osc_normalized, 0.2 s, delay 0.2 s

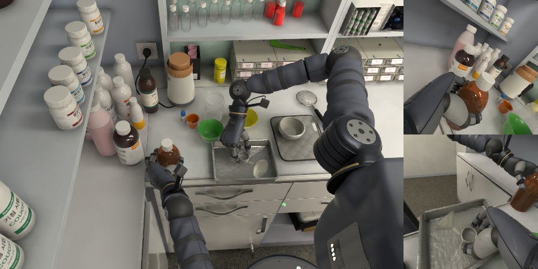R 218 -428 21, -36 33 -87, 68 73 -1, 20, tips 15 22 124, 15 69 125, 6 45 63, -10 43 56, -22 41 51. L 461 -391 93, -33 -83 -44, -93 37 0, 64, tips 15 -13 124, 20 -93 128, 4 -91 125, -12 -90 121, -28 -91 109. Camera 403 120 884, -5 -60 -80, -100 6 1

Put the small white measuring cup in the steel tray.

[0.000, 0.000, 0.000, 0.000, 0.000, 0.000, 0.87, 0.002, -0.052, 0.009, -0.004, 0.050, 0.013, 0.000, 0.000, 0.000, 0.000, 0.000, 0.000, 0.000, 0.000, 0.000, 0.000, 0.000, 0.000, 0.000, 0.000, 0.000, -0.08, -0.004, 0.125, 0.025, 0.003, -0.040, -0.003, -0.004, -0.084, 0.009, -0.001, -0.019, 0.000, 0.000, 0.000, 0.000]
